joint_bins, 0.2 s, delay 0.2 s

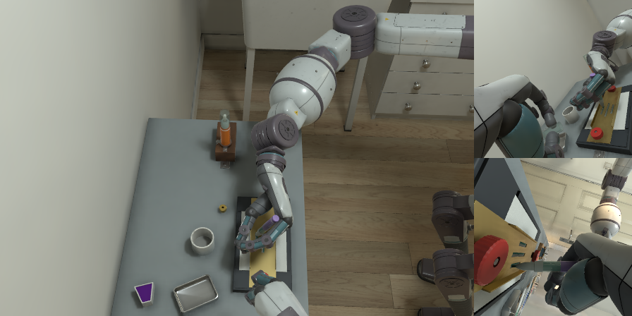R joints 114 11 -83 87 -52 25 51, 742 379 88, 55 79 -29, -81 58 4, 0, tips 21 51 153, 30 66 155, 6 64 154. L joints 84 96 -48 102 145 -40 -59, 682 517 128, 36 -31 -88, -67 57 -48, 0, tips 26 -42 133, 30 -70 135, 9 -56 78. Torso joints 282. Base. Camera 661 850 1054, 12 -57 -81, -98 -20 0

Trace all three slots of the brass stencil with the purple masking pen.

132 123 127 118 131 139 130 0 128 128 128 128 128 128 128 128 128 128 128 128 128 128 128 128 0 128 128 128 128 128 128 128 128 128 128 128 128 128
